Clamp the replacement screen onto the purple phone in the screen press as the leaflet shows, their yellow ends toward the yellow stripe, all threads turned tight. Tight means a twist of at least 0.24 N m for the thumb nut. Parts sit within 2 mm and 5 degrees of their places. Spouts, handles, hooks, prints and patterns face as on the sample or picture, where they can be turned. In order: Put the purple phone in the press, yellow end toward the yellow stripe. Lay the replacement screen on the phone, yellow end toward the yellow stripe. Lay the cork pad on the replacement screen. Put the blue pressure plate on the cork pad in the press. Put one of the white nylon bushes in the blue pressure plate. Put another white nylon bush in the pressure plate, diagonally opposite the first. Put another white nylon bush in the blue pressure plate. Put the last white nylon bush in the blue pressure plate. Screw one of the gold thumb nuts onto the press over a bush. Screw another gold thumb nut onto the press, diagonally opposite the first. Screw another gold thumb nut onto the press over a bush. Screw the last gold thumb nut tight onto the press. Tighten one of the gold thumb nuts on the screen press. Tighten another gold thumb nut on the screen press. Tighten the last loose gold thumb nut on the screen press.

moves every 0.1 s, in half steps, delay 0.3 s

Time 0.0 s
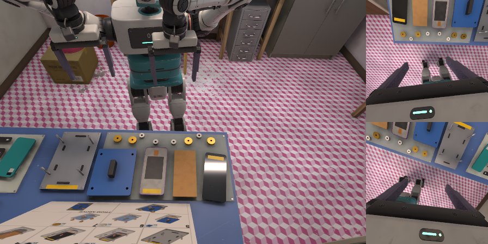C553 R422621390500600500401500483128e362569433 L495622387500600500401500483128e548568438

hold
B500500503
B501500510
B502500520
B503500531
R503500499 B504500540
L502500501 B505500549
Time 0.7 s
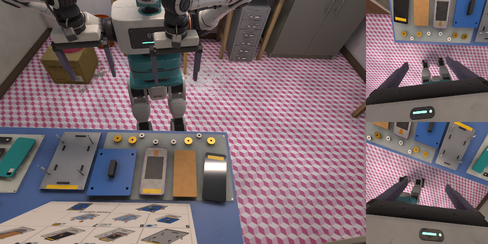C553 R424621389500600500402500481128e363569431 L497621387500600500402500481128e549568439

B505500557
L502500501 B506501563
R502500501 L502500501 B507501569
B507500574
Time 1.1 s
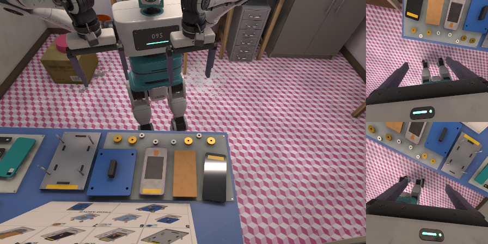C553 R438621383500600500405500469128e371569418 L511622391500600500405500469128e555568448

B507500577
R500500500 B507501579
B508501580
L502500501 B508501580
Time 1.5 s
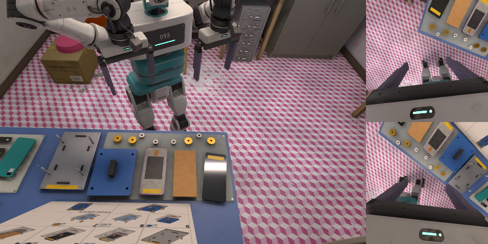C553 R463621377500600500414500449128e389569398 L533622400500600500414500449128e563568465

B507500578
B507500574
B506500569
B506501564
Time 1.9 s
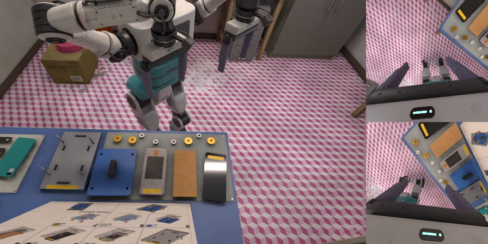C553 R492621377500600500429500430128e415569380 L554622417500600500429500430128e567568487

B505501557
B505500549
R498500499 L498500499 B504500541
B503500532
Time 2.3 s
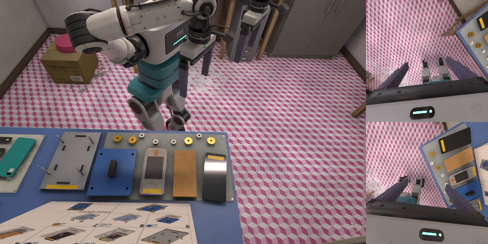C553 R516621383500600500444500417128e440569370 L568622434500600500445500417128e567568506

R498500499 B502500522
B501500511
R497500498 L499500497 B504500503
B513500499
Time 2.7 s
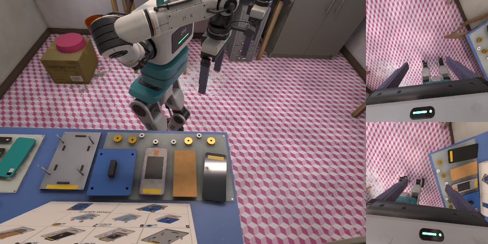C553 R528621388500600500454500411128e457569366 L574622445500600500455500411128e564568518

B527500499
B540500500
B551500500
B558500500
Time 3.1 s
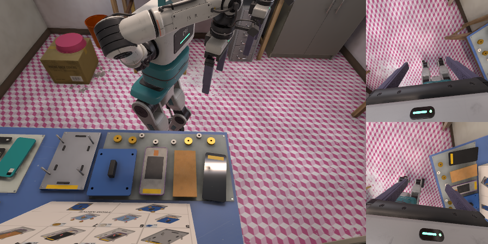C553 R531621387501600500455500411128e461569364 L577621445500600500456500410128e566568518

B561500499
B560500499
B557500499
B550500500
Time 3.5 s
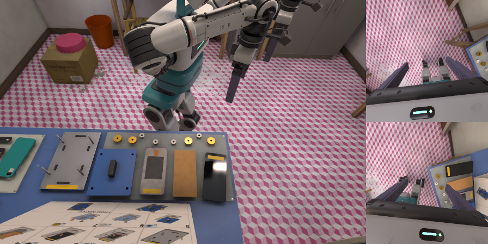C553 R552621377500600500455500411128e479569355 L598622434500600500456500410128e584568509

B539500500
B526500500
B512500500
B503500497
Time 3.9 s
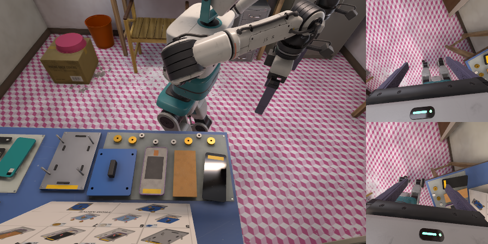C553 R574621366500600500455500411128e501569344 L620622423500600500455500411128e607568498

B499500491
B500500482
B502500474
L499500497 B504500466
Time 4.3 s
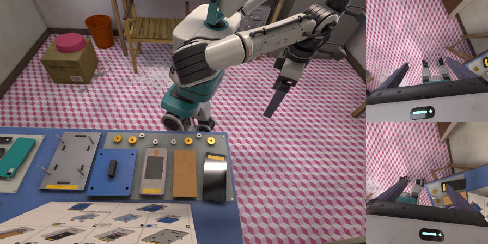C553 R577621363500600500455500411128e507569341 L624622421500600500455500411128e613568494

B504500458
R498500499 B504500451
B504500444
B504499438
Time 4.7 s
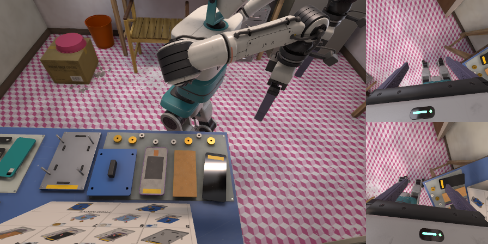C553 R570621358500600500447500415128e499569342 L621622411500600500447500415128e616568487

B505499433
R498500499 L499500497 B505500429
B506500425
B506500422
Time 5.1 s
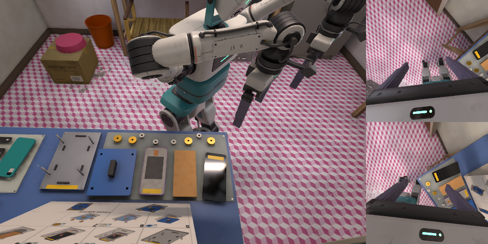C553 R553621350500600500433500426128e481569346 L612622393500600500433500426128e621568469

B506499420
B505499418
B506500418
B506500418
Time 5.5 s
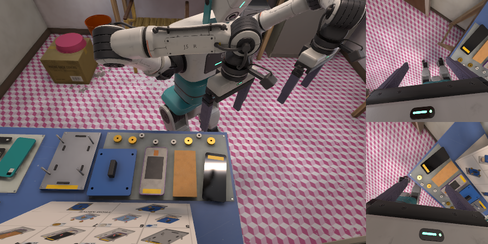C553 R529621344500600500418500443128e459569356 L597622372500600500418500443128e623568445

B506500420
B505499422
B505499425
B505500429
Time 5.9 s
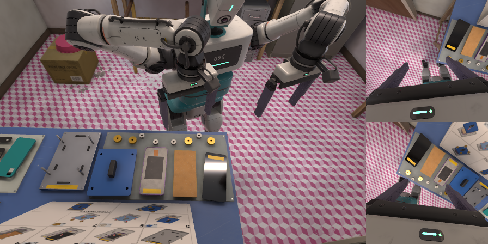C553 R503621344500600500406500465128e438569373 L576622354500600500406500465128e619568418

B505500434
L502500501 B504500439
B504500445
B504500452
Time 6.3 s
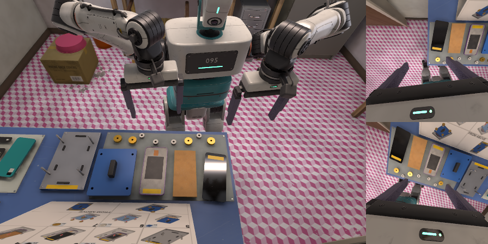C553 R480621349500600500401500487128e423569392 L553622343500600500401500487128e609568395

B503500459
B502500467
L502500501 B502500475
B501500483
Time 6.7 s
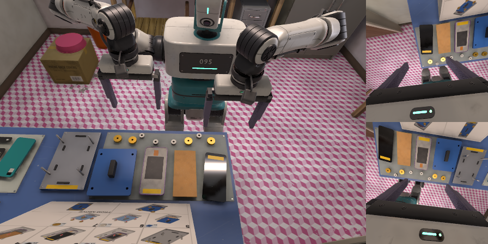C553 R464621356500600500400500503128e415569409 L536621338500600500400500503128e599568380

R504500497 L503500499 B501500491
L503500499
hold
hold
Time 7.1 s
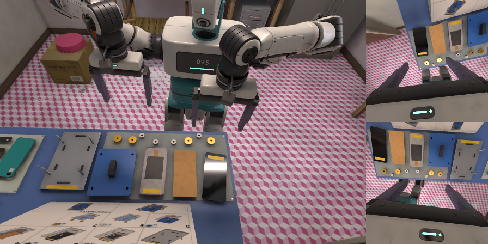C553 R458621360500600500401500510128e412569417 L528622337500600500400500510128e593568373

hold
R500498500 L500498500
R500490500e500490500 L500488500e500488500
R500476500e500476500 L500476500e500476500
R500470500e500470500 L500470500e500468500
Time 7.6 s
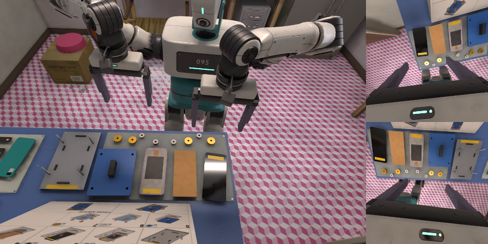C553 R458621360500600500401500510128e412569417 L528621337500600500400500510128e593568373

R500478500e500476500 L500478500e500476500
R500492500
hold
hold
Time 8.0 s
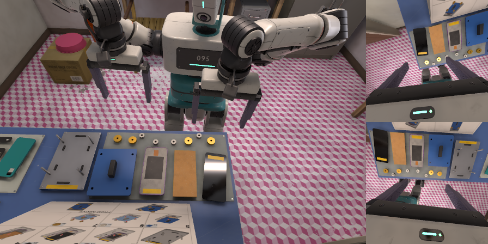C553 R459616359500600500401500510128e412564417 L528616337500600500400500510128e593564373

hold
hold
hold
R497498498498500499500
R490494497497500498500
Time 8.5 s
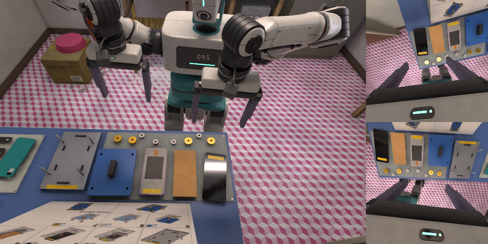C553 R458616360500600500401500510128e412563417 L528616337500600500400500510128e593562373

R484490496493500496500
R478488494491500495500e484504528
R472486493489500496500e483504534
R467484493485500494500e477510537
R463482493483498493500e472518542
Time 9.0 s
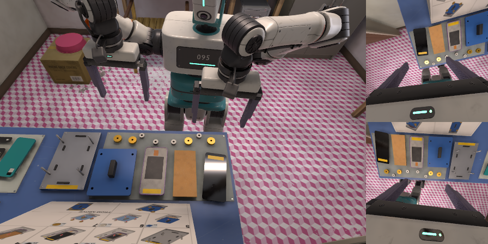C553 R457614359502600497401502510128e410564419 L529616337500600500400500510128e593562373

R458480493482498492500e473522544
R456478493480498491500e471526548
R454478492475496491500e467532550
R451478493474494490500e465542549
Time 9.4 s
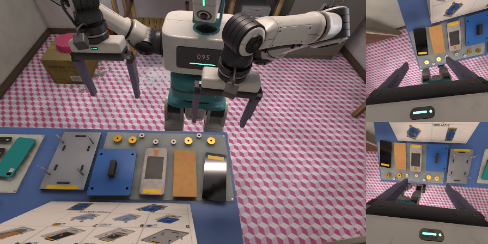C553 R450611357507599487401508509128e406566427 L528616337500600500400500510128e593562373

R451480493474494490500e466550548
R454482492472492489500e467556546
R457482490469490490500e468564541 L500500500
R461484487466488490500e470572533
